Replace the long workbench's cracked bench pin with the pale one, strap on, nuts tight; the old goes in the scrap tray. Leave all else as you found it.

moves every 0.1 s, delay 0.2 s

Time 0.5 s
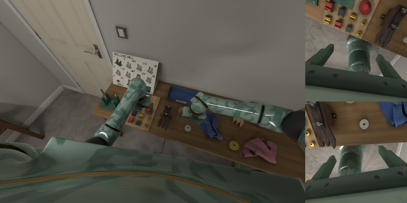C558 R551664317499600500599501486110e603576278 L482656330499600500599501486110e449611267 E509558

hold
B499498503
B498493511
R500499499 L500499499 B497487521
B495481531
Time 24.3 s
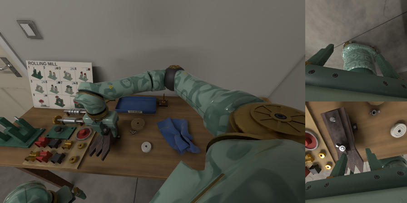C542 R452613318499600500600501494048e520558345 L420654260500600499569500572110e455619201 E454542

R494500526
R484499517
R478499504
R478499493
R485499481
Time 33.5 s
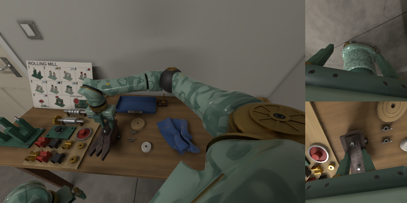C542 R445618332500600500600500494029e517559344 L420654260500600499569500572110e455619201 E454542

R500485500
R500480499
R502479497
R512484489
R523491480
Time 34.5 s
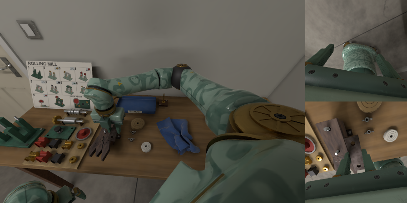C542 R459612319499600500600501494029e526557347 L420654260500600499569500572110e455619201 E454542

R525537477
R518541484
R512540490
R506532495
R502522498
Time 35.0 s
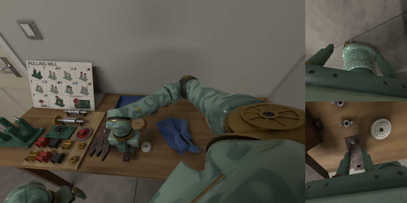C542 R472632308500600500600500494029e534569345 L420654260500600499569500572110e455619201 E454542

R500510499e501508496
R500502500e501505498
hold
hold
R500501500500500500518
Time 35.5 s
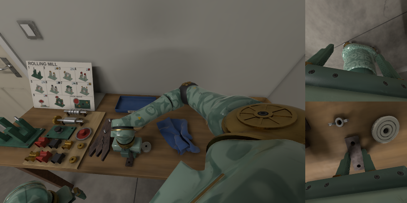C542 R473640307500600500600500494029e536574343 L420654260500600499569500572110e455619201 E454542

hold
hold
hold
R502499500
R501486500
R499471500
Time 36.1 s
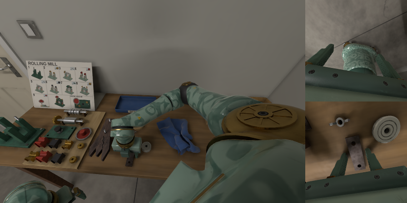C542 R473640307499600500600501494047e536574343 L420654260500600499569500572110e455619201 E454542

R496458502
R493452505500500500525
R487452511
R480456516
R471465522
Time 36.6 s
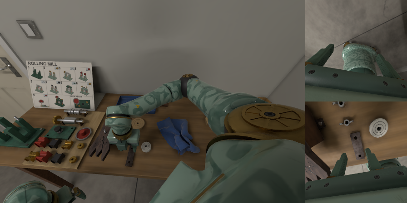C542 R472624308499600500600501494059e534566346 L420654260500600499569500572110e455619201 E454542

R465476527
R462488530
R462498531e474497494
R467505527e477502493
R476508520e482503494
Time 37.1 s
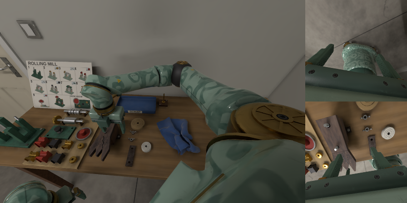C542 R456608321500600500600500494072e524555347 L420654260500600499569500572110e455619201 E454542

R487506510
R496502503
hold
hold
R500509500
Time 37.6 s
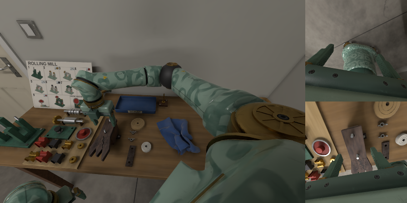C542 R444610329500600500600500494072e516555344 L420654260500600499569500572110e455619201 E454542

R500519500
R501523500
R501522500
R500517499
R500512499
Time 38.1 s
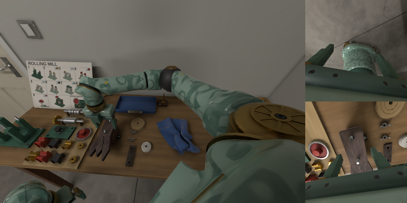C542 R445617329500600500600500494072e516559344 L420654260500600499569500572110e455619201 E454542

R500506500
hold
hold
R500499499500500500460
R501500499500500500460
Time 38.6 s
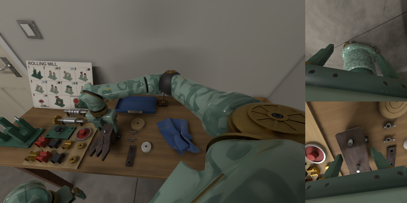C542 R444622329500600500600500494072e516562343 L420654260500600499569500572110e455619201 E454542

R501500500500500500460
R501500500500500500490
R500500500500500500490
R500500500500500500490
hold
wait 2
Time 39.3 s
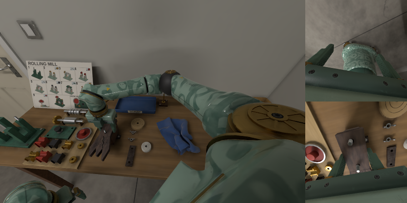C542 R444622329500600500600500494053e516562343 L420654260500600499569500572110e455619201 E454542

hold
R501490500
R500479500
R500470499
R501467500
R504472506500501500500
R508480514500502500500
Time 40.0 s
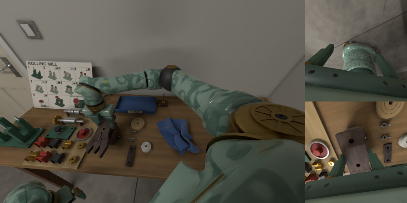C542 R444613329499600500600501494053e516557344 L420654260500600499569500572110e455619201 E454542

R512487520500508500500e514496505
R515492524500515500500
R516496526500518500500
R516497526500518500500
R516499526500518500500
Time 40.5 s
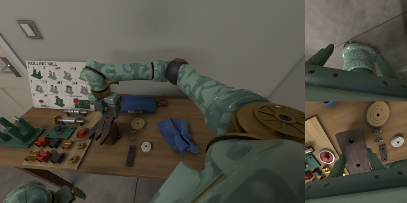C542 R450605339499600500598501479053e522552347 L420654260500600499569500572110e455619201 E454542

R515500526500518500500
R515500526500517500500
R515501526500517500500
R516502526500518500500
R516503525500518500500
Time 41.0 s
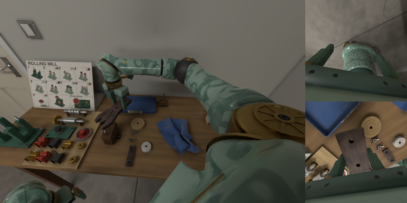C542 R458605354499600500585500448053e530552349 L420654260500600499569500572110e455619201 E454542

R516504525500518500500
R515505525500518500500
R515505526500518500500
R515506525501517500500
R515507525501517500500
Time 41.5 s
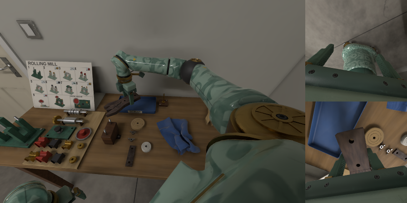C542 R466608368500600500562500422053e536553349 L420654260500600499569500572110e455619201 E454542

R515508525500518500500e503508499
R514510524500518500500
R514512523500518500500
R514513522501518500500
R513515522501518500500
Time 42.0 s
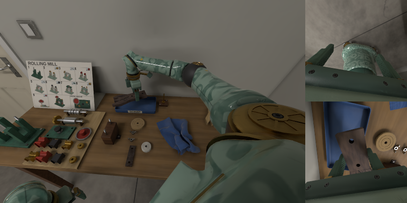C542 R474613382500600500532500405053e539556349 L420654260500600499569500572110e455619201 E454542

R512519519501517500500
R510522516500516500500
R507523512500511500500
R504522507501505500500
R502514503
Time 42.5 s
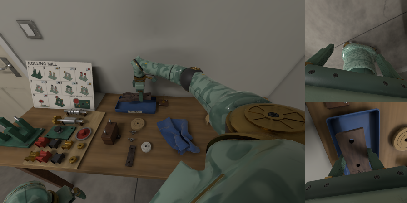C542 R480623393500600499501499400053e537561348 L420654260500600499569500572110e455619201 E454542

hold
hold
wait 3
R500498499
hold
R499498500
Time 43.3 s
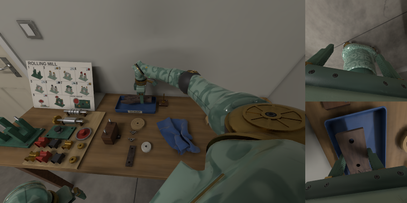C542 R481629394500600500499500400053e535564347 L420654260500600499569500572110e455619201 E454542

hold
hold
hold
R500508496500501502500
R499517493500501503500
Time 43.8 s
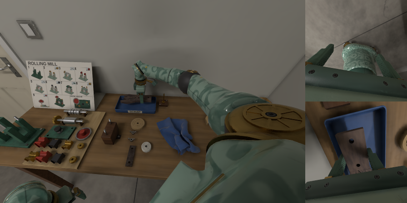C542 R480628394500600500499500400053e535563347 L420654260500600499569500572110e455619201 E454542

R499520493500501503500
R499518495500501504500
R499515497
R500511499
R500505499
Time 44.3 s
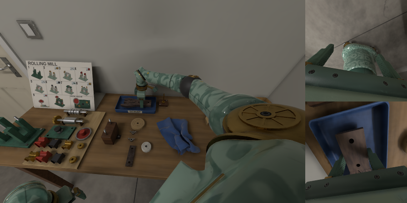C542 R480637391495600500497500400053e537568346 L420654260500600499569500572110e455619201 E454542

R501501500
hold
hold
R500500500500500500519
hold
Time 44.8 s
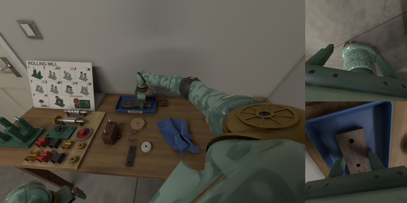C542 R480639391495600500497500400053e537570345 L420654260500600499569500572110e455619201 E454542

hold
hold
R501498499
R501487497
R503474494
R512467486500496500500
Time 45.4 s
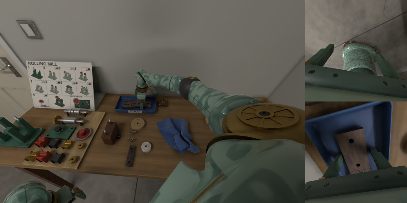C542 R480639391495600500497500400072e537570345 L420654260500600499569500572110e455619201 E454542

R525468479500492500500
R538474479500487499500
R546482483500484499500
R549488487499483499500
R552492490499482499500
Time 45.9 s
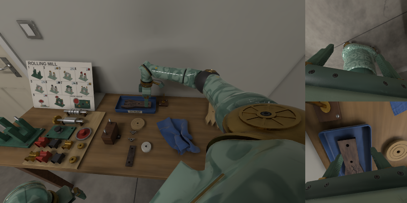C542 R490624384495600501508501400072e555562347 L420654260500600499569500572110e455619201 E454542

R553495492500482499500
R553497493500483499500
R553498494500483499500
R553500495500483499500
R553501496500483499500
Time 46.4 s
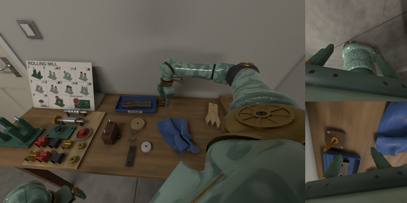C542 R517620379496600500539501408072e579552340 L420654260500600499569500572110e455619201 E454542

R553502497499483499500
R552503498500483499500
R552504498500483499500
R553505498500483499500
R553506499500483499500
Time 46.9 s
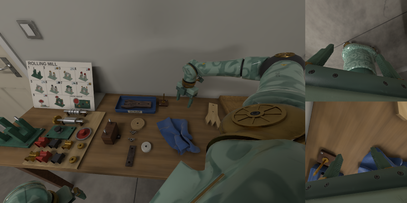C542 R546621378498600499567501426072e595540329 L420654260500600499569500572110e455619201 E454542

R552507499501482499500
R552508499501483499500
R551510500500484499500
R548512500500485499500
R539514500500491499500
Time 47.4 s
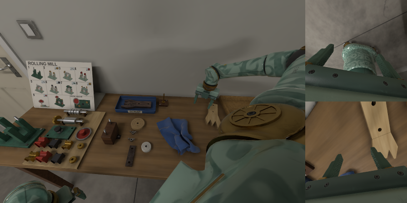C542 R575625378499600500587501451072e602532321 L420654260500600499569500572110e455619201 E454542

R527513500
R513508500
R504503500
hold
hold
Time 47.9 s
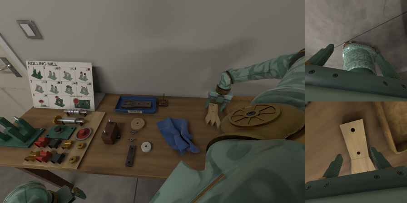C542 R593632378500600500593500463072e602533321 L420654260500600499569500572110e455619201 E454542

R504500504500499500500
R508501508
R506501506
hold
hold
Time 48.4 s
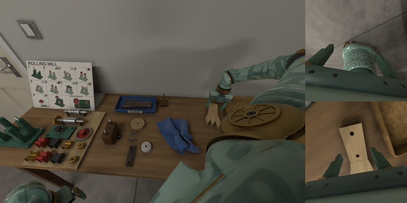C542 R595633380500600500593500464072e602534322 L420654260500600499569500572110e455619201 E454542

hold
R500508500
R500517500
R500518500
R500513500501500500500
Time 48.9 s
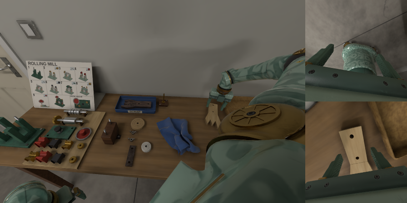C542 R595634381500600500593500464072e601535323 L420654260500600499569500572110e455619201 E454542

R500506500
hold
hold
R500500499500500500460
R500500499500500500460
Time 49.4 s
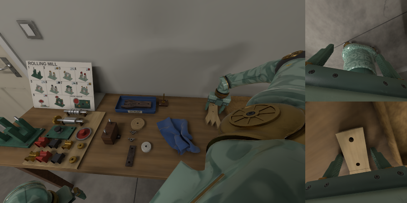C542 R595640381500600500593500464072e600538325 L420654260500600499569500572110e455619201 E454542

R500499500500500500460
R500499500500500500490
R500499500500500500490
R500499499500500500490
hold
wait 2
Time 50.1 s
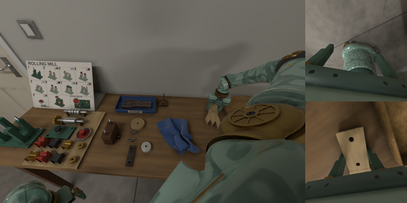C542 R595640380500600500593500464053e600538325 L420654260500600499569500572110e455619201 E454542

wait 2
R495486498
R488473496
R475468491
R462470487499498501500e507485488
R454474485499497501500e505490491
R451479484500497500500
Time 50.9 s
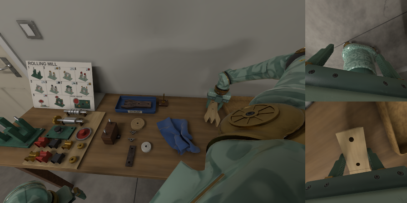C542 R589631379500600501593500464053e602532321 L420654260500600499569500572110e455619201 E454542

R450483483500497500500
R450485483499496501500
R449486483499496501500
R449488484499497500500
R449489483500497500500
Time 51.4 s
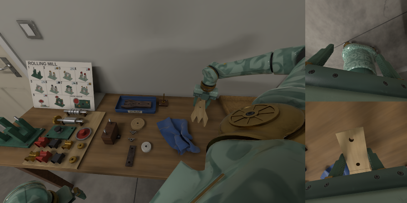C542 R564620370500600501595500470053e603528320 L420654260500600499569500572110e455619201 E454542

R449490483500497501500
R449490483499496501500
R449491483499496500500
R448492483500497500500
R448492483500497501500
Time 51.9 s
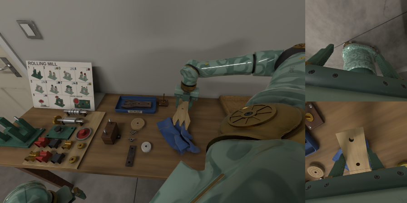C542 R536614360500600500597500476053e597536327 L420654260500600499569500572110e455619201 E454542

R448493483500496501500e466531523
R449494483500496500500
R448493483500497500500
R449495483499497500500
R449495483499497501500
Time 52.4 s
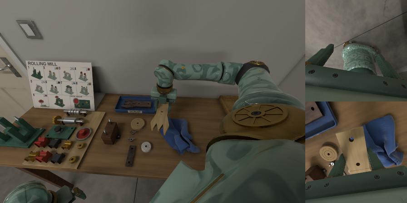C542 R508610351500600501598500482053e580553340 L420654260500600499569500572110e455619201 E454542

R448495483500496501500
R448496483500496501500
R448497483500497500500
R449497482500497500500
R449498483500497501500
